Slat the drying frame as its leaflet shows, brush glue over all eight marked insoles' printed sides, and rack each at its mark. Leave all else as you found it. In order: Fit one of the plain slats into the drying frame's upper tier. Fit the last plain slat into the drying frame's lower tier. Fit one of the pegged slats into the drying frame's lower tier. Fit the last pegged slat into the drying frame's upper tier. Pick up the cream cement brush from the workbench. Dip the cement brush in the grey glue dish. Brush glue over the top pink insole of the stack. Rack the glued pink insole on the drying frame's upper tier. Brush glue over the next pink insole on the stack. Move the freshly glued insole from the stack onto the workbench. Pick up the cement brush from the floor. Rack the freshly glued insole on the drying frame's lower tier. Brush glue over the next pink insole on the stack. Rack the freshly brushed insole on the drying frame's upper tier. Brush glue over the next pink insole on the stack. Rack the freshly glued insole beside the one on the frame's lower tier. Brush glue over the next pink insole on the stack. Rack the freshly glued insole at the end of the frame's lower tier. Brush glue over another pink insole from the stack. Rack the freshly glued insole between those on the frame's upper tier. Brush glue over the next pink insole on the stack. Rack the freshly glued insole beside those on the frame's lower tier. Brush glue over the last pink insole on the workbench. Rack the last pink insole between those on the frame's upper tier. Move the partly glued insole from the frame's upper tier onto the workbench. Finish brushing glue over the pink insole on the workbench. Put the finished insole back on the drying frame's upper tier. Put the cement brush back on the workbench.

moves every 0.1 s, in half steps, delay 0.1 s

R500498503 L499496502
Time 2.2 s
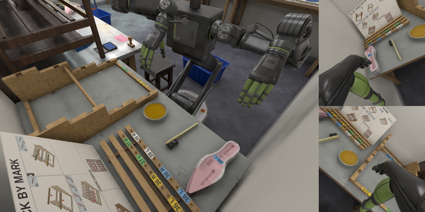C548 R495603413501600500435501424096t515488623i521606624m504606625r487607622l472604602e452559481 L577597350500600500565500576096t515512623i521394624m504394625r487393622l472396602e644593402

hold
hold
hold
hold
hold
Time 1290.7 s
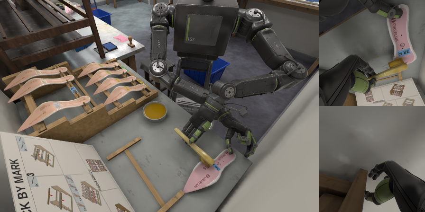C548 R573644316477533408595488472040t514520624i524574625m506574625r490540566l478539559e498612406 L527628318436510424507402481003t513459622i519443626m504439625r487438620l472435610e628597375

Rt515497500 L534492452508500507500
L514494478503500503500t505482492l501501499
L484500518497500497500e494498498
Rt516498500 L465506546495500493500m500502499e480504496
L461504551495500493500e474508496
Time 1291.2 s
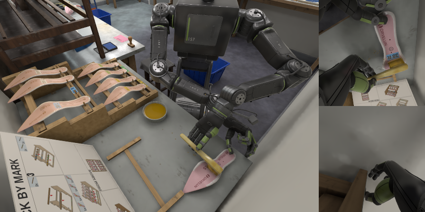C548 R573644316477533408595488472040t514519624i524574625m506574625r490540566l478539559e498612406 L528628316436510424507402481003t514459622i519443626m505439626r488438620l473435609e629596375

L480502523
L507498482503500503500
Rt516497500 L529492454506500508500
L535490448506500508500
L522492466
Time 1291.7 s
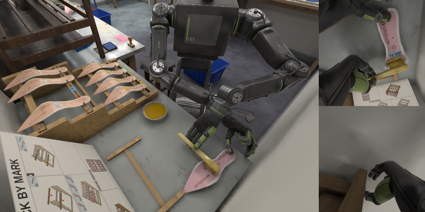C548 R573644316477533408595488472040t514519624i524574625m506574625r490540566l478539559e498611406 L531627312435510424509403479003t514459622i519443626m504439625r488438620l473435609e630595375

L504496490
L493500508
L491500511
Rt516498499 L495500506
L500498500
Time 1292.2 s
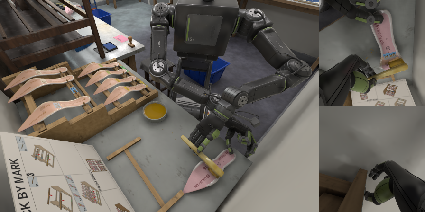C548 R573644316477533408595488472040t515519624i524574625m506574625r490540566l478539559e498611406 L531627311435510424509403479003t514459622i519443626m504439625r488438620l473435609e629595375

L504498493502500501500
Rt516498500 L505496491
L493500508
L475504531498500496500
Rt515498500 L462506549495500493500
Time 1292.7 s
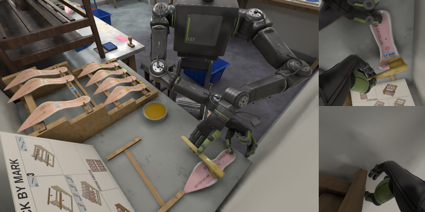C548 R573644316477533408595488472041t515519624i524574625m506574625r490540566l478539559e498611406 L529628313435511424509403479003t514459622i519443626m504439625r488438620l473435609e628595375

L461504554495500493500
L471502539497500495500e480500496
L488500516
Rt515498501
hold
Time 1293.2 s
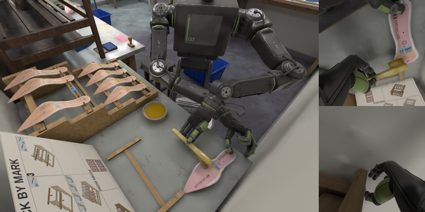C548 R573644316477533408595488472040t515519624i524574625m506574625r490540566l478539559e498611406 L524628320436511424505402482003t514459622i519443626m504439625r488438620l473435609e625596374

Rt514498501
hold
Rt514498500
L497500500
hold
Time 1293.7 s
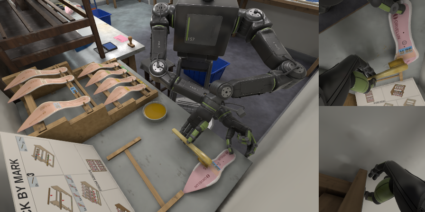C548 R573644316477533408595488472040t514520625i524574625m506574625r490540566l478539559e498611406 L524628320436511424505402482003t514459622i519443626m504439625r488438620l473435609e625596374

hold
Rt513498500
hold
hold
hold
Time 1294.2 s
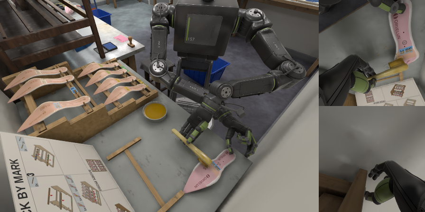C548 R573644316477533408595488472040t514520625i524574625m506574625r490540566l478539559e498611406 L523628320436511424505402482003t514459622i519443626m504439625r488438620l473435609e624596374

Rt513498499 L514498481503500503500
L531494458505500507500
Rt512497500 L539492449506500508500
Rt512497500 L534492455506502508500
hold
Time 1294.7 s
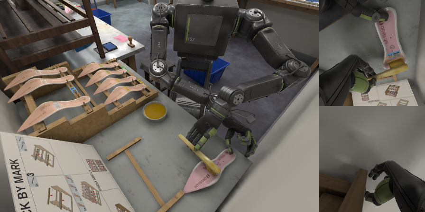C548 R573644316477533408595488472041t514519624i524574625m506574625r490540566l478539559e498611406 L531627311435511425509403478003t514459622i519443626m504439625r488438620l473435609e629594375

L497498503500500500500
L488502516
Rt512498501 L490502515498500499500
Rt512498501 L497500503
L505496494502500501500
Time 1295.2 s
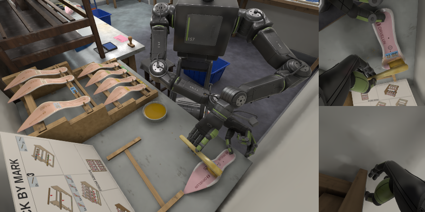C548 R573644316477533408595488472040t514519624i524574625m506574625r490540566l478539559e498611406 L530628312435510425509403479003t514459622i519443625m504439625r488437620l473435609e629595375

L508496488
L505496491
L488498505504500495500
L467500522506500490500
L457502531506500487500
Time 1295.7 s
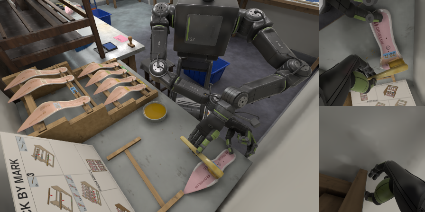C548 R573644316477533408595488472040t514519624i524574625m506574625r490540566l478539559e498611406 L528628312435515425506403476003t514459622i519443625m504439625r488437620l473435609e626594374

L462500528508500485500
L483498498511500488500
L502494464512500492500e475476492
L512494450514498493500
L511494454514498493500
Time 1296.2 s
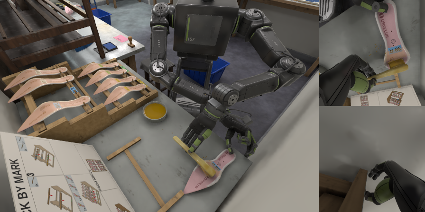C548 R573644316477533408595488472040t514519624i524574625m506574625r490540566l478539559e498612406 L525628308438528426496406467003t514460622i519443625m504439625r488437620l473435609e617589371

Rt512498500 L503496479
L495498503503500497500
L490500515
L491500513
L499500504
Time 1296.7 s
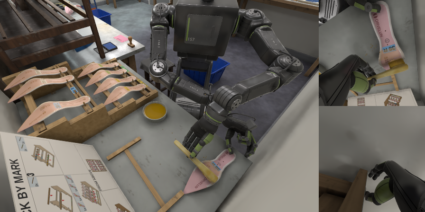C548 R573644316477533408595488472040t514520624i524574625m506574625r490540566l478539559e498612406 L524628307439533427493407464003t514460622i519443625m504439625r488437620l473435609e614588371

L505498494
L508498488
L505498491
L487500518
L465502546500500497500
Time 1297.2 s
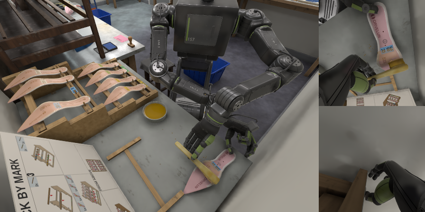C548 R573644316477533408595488472040t514519624i524574625m506574625r490540566l478539559e498612406 L525628307439533427493407464003t514460622i519443625m504439625r488437620l473435609e614588371

Rt511498501 L455502561500500494500
L458500554
L479500527501500498500
L503500497
L513498482502500501500
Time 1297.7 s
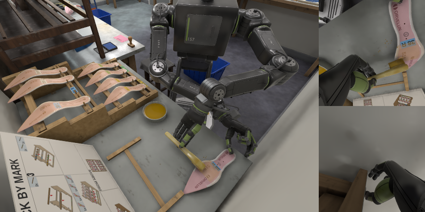C548 R573644316477533408595488472039t514520625i524574625m506574625r490540566l478539559e498612406 L517628316440534428490407464003t514460622i519443625m504439625r488437620l473435608e610587371

L513498482
L503498497
L491500513
L483500522501500498500
L486500517
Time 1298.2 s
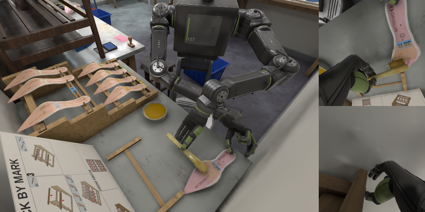C548 R573644316477533408595488472040t513520625i524574625m506574625r490540566l478539559e498612406 L517628316440535428490407463003t513460622i519443625m504439625r488437620l473435609e610587371

Rt511497500 L506498487
L528496456502500501500
L540494439503500503500
L537494445
L521496470502498501500
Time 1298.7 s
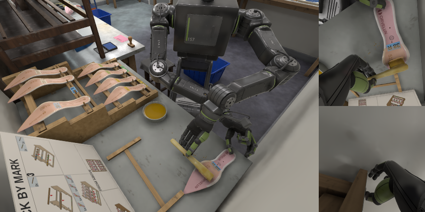C548 R573644316477533408595488472040t513519624i524574625m506574625r490540566l478539559e498612406 L524628305440536428491408462003t514460622i519443625m504439625r488438620l473435608e611587371

L500498500
Rt512497500
hold
hold
R497508503
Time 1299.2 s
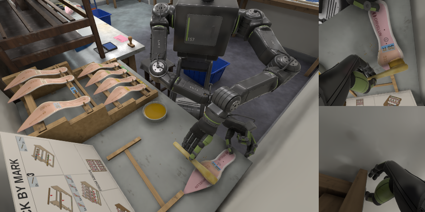C548 R573644316477533408595488472040t513519624i524574625m506574625r490540566l478539559e498612406 L524628305441536428491408462003t514460622i519443625m504439625r488438620l473435608e611587371

Rt512497501 L498500506
L494500510
hold
L500498500
L505498491
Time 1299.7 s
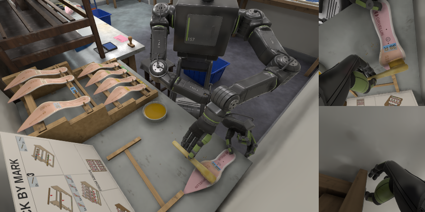C548 R573644316477533408595488472040t513519624i524574625m506574625r490540566l478539559e498612406 L524628306441536428491408462003t514460622i519443625m504439625r488438620l473435608e611587371

L509498487
Rt512497500 L497498503
L477500533
L457502555500502497500
L453504560
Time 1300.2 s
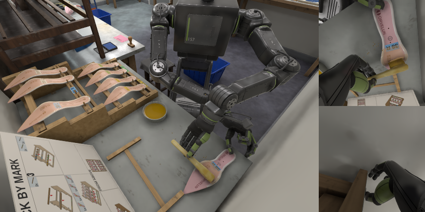C548 R573644316477533408595488472040t513519624i524574625m506574625r490540566l478539559e498612406 L520628311440536428490408462003t514460622i519443625m504439625r488437620l473435608e610587371

Rt512498501 L468502531501500496500
L496504478505498494500
L513502440507498495500
Rt512497500 L518502428507500495500
L511502448505500497500
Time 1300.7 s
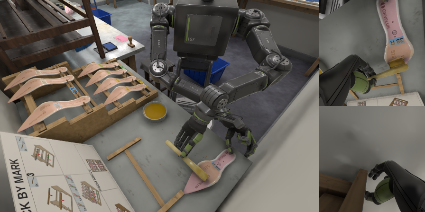C548 R573644316477533408595488472040t513519625i524574625m506574625r490540566l478539559e498612406 L519630304443542429486410458003t514460622i519443625m504439625r488438620l473435608e601586371

L500502484
L492500509
L491498516
Rt513498501
L503498497
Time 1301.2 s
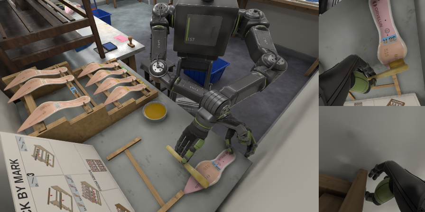C548 R573644316477533408595488472040t513519624i524574625m506574625r490540566l478539559e498612406 L518630303443543430485411458003t514460622i519443625m504439625r488438620l473435608e599586371

L506498490
L508498488
L497500503
Rt513497500 L478502531
L462502552498500499500
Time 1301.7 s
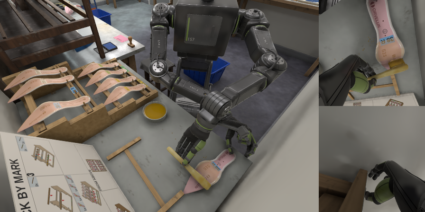C548 R573644316477533408595488472040t513519625i524574625m506574625r490540566l478539559e498612406 L517630304443543430486411458003t514460622i519443625m504439625r488437620l473435608e599586371

L458502557497500497500
L475500531497500500500
L509498487500500503500
L532498454
L539496444503500503500
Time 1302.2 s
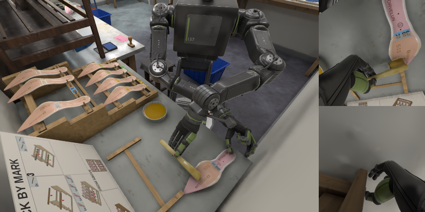C548 R573644316477533408595488472040t514520624i524574625m506574625r490540566l478539559e498612406 L515630306443542429485410459003t514460622i519443625m504439625r488438620l473436608e598586371

L527496460
L508498488
L495498509
L490500515
hold
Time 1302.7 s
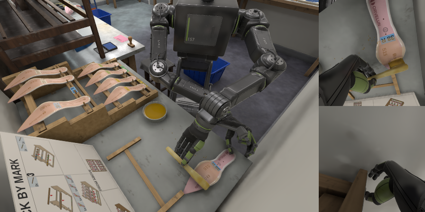C548 R573644316477533408595488472040t514519624i524574625m506574625r490540566l478539559e498612406 L517630302443542429486410458003t514460622i519443625m504439625r488438620l473436608e598586371

L501498498
L508498491
L511498488
L497498503
L477500530499500502500
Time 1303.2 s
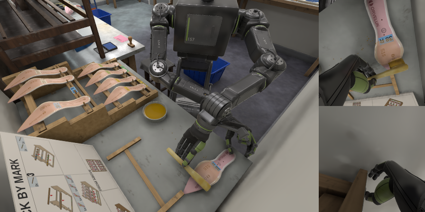C548 R573644316477533408595488472040t513519624i524574625m506574625r490540566l478539559e498612406 L518630301443542429486410458003t514460622i519443625m504439625r488438620l473436608e598586371

Rt513498500 L462504549497500500500
L460506555497500497500
L472506529497500500500
L495506485496502502500
L510510455496502505500
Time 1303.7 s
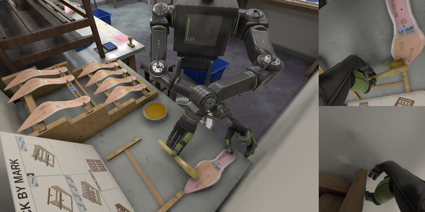C548 R573644316477533408595488472040t514520624i524574625m506574625r490540566l478539559e498612406 L510632308442539428485409462003t513460622i519443625m504439625r488437620l473436608e596587372

L512512447495500506500
Rt513497500 L508510457496500505500
hold
hold
hold
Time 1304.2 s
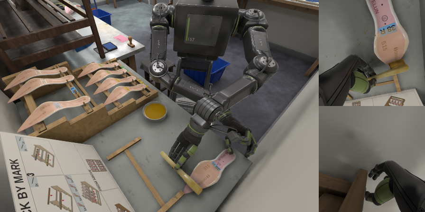C548 R573644316477533408595488472040t514519624i524574625m506574625r490540566l478539559e498612406 L512634300441536428488408464003t513460622i519444625m504439625r488437620l473435608e594588372

hold
L496498507
L492500512
L491500516
Rt513498501 L492498515
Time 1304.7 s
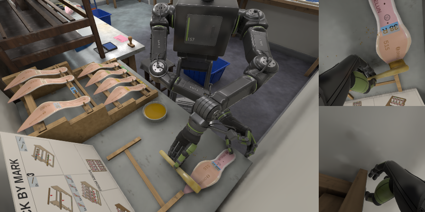C548 R573644316477533408595488472040t514519624i524574625m506574625r490540566l478539559e498612406 L511634302441536428488407464003t513460622i519444625m504439625r488437620l473435608e594588372

L500498503
L507498492
L508498488
L506498490
L495500506
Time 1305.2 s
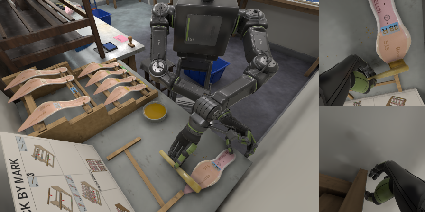C548 R573644316477533408595488472040t514520624i524574625m506574625r490540566l478539559e498612406 L512634300441536428488408464003t513460622i519444625m504439625r488437620l473435608e594588372

L483500522
L475502531
L478500528499500502500
Rt513497500 L490500515
L501500498
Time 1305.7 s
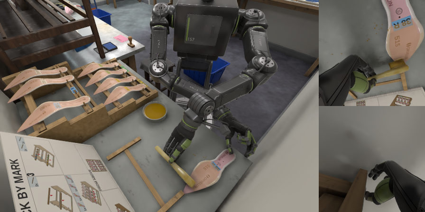C548 R573644316477533408595488472040t514520624i524574625m506574625r490540566l478539559e498612406 L507634306441535428488407465003t513460622i519444625m504439625r488437620l473435608e593589373

L508500491
L508498491
L503498500
L496498507
L492500512
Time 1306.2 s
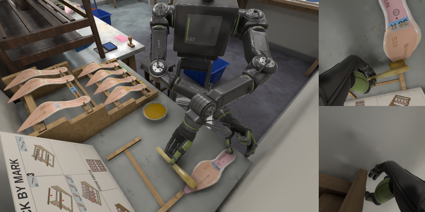C548 R573644316477533408595488472040t514519624i524574625m506574625r490540566l478539559e498612406 L508634305441535428488407465003t513460622i519444625m504439625r488437620l473435608e593589373

L491500511
L496500505
L504498495
L511498491
L511498491
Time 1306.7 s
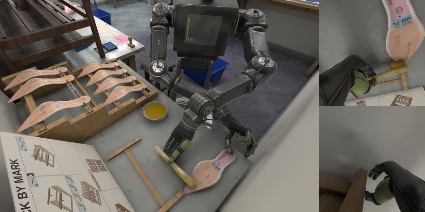C548 R573644316477533408595488472040t514520624i524574625m506574625r490540566l478539559e498612406 L508634305441535428488407465003t513460622i519444625m504439625r488437620l473435608e593589373

L501498498
L493498508
L491500513
Rt514497501 L492500512
L504500495
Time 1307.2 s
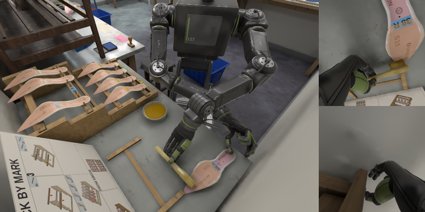C548 R573644316477533408595488472040t514519624i524574625m506574625r490540566l478539559e498612406 L507634306441535428488407465003t513460622i519444625m504439625r488437620l473435608e593589373

L514498481
L521498473
L520498475
Rt513497500 L508498488
L496498505
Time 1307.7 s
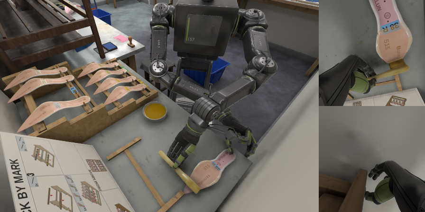C548 R573644316477533408595488472040t514519625i524574625m506574625r490540566l478539559e498612406 L511634300441535428488407465003t513460622i519444625m504439625r488437620l473435608e593589373

L490498515
Rt513497500 L492498515
L499498504
L507500492
Rt513497500 L508498488
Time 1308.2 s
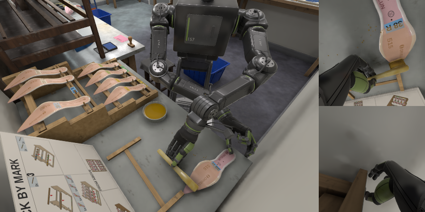C548 R573644316477533408595488472040t514519624i524574625m506574625r490540566l478539559e498612406 L510634301441535428488407465003t513460622i519444625m504439625r488437620l473435608e593589373

L506500490
L492500501
L475502510503498503500
L465504512
L467504508503498503500
